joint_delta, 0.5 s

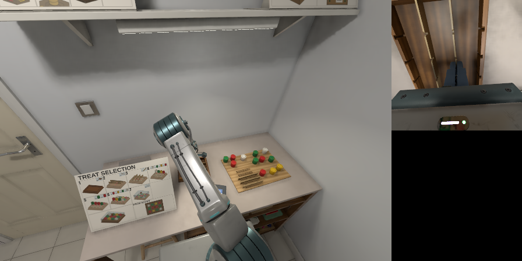R joints -22 61 -26 98 47 32 62, 579 22 33, 0 0 -100, -99 10 0, 1. Torso joints 594. Base. Head -14 40. Camera 6 130 856, 74 -19 -64, -24 -97 0

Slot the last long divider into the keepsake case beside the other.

R501501501500501497499514 B500500500
